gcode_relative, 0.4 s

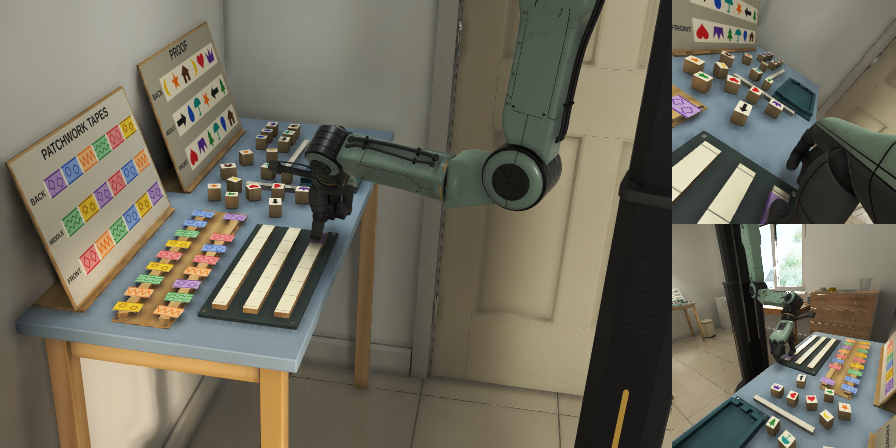R 510 -146 820, 10 -3 -99, 26 -96 5, 26, tips 22 25 128, 22 88 130, 8 53 89, -13 48 79. Base. Camera -183 1212 1565, 40 -81 -43, -89 -45 3

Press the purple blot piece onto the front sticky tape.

G91 G1 X0.4 Y0.1 Z-7.1 A-0.1 B0.2 C-0.2 S26.5
